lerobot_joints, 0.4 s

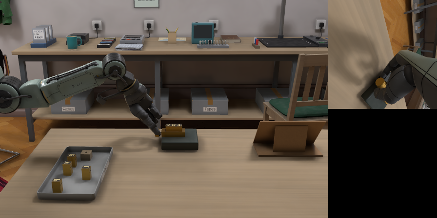R joints -8 28 81 12 -78 -102, 760 103 44, 62 -34 -71, 0 90 -44, 19, tips 20 30 148, 20 83 150, 8 53 88, -13 49 80. Torso joints 613. Base. Camera 825 -1101 550, -3 94 -33, 100 3 -1
{"j1.pos": -7.8, "j2.pos": 28.3, "j3.pos": 81.3, "j4.pos": 11.7, "j5.pos": -77.7, "j6.pos": -102.1, "grip.pos": 17, "thumb_x.pos": 19.9, "thumb_y.pos": 29.6, "thumb_z.pos": 148.4, "index_x.pos": 20.1, "index_y.pos": 82.5, "index_z.pos": 150.3, "middle_x.pos": 7.9, "middle_y.pos": 52.9, "middle_z.pos": 88.4, "ring_x.pos": -13.3, "ring_y.pos": 48.9, "ring_z.pos": 79.5, "t1.pos": 612.8, "forward.pos": 0.0, "left.pos": 0.0, "turn_left.pos": 0.0}

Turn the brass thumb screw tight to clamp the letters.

{"j1.pos": -14.9, "j2.pos": 30.2, "j3.pos": 77.3, "j4.pos": -7.2, "j5.pos": -79.0, "j6.pos": -100.9, "grip.pos": 17, "thumb_x.pos": 20.1, "thumb_y.pos": 29.5, "thumb_z.pos": 148.4, "index_x.pos": 19.9, "index_y.pos": 82.3, "index_z.pos": 150.3, "middle_x.pos": 8.0, "middle_y.pos": 52.9, "middle_z.pos": 89.4, "ring_x.pos": -13.3, "ring_y.pos": 49.0, "ring_z.pos": 79.2, "t1.pos": 612.8, "forward.pos": 0.2, "left.pos": 0.0, "turn_left.pos": 0.0}
